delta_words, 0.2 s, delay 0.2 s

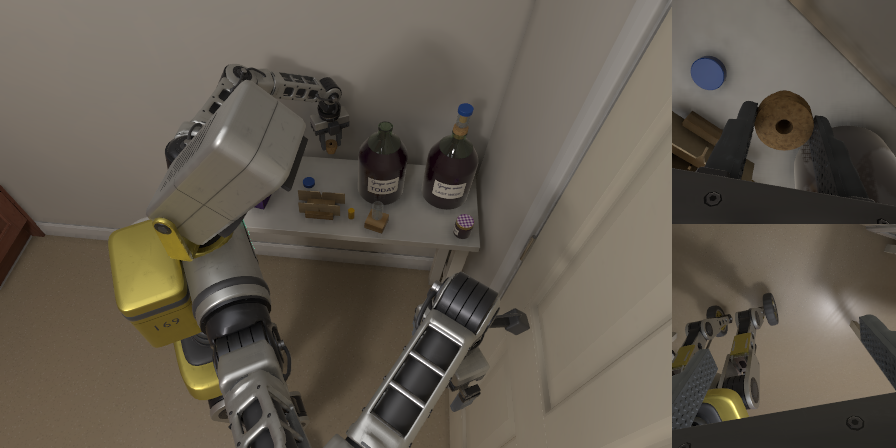R 140 709 241, 0 100 0, 37 0 -93, 110. L -39 1084 1095, 1 100 0, 93 -1 36, 41. Camera 1221, -2 81 58, 100 2 0

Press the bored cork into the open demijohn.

R right 0 tipaway 0 L right 42 up 85 near 18 ccw 1 close 10
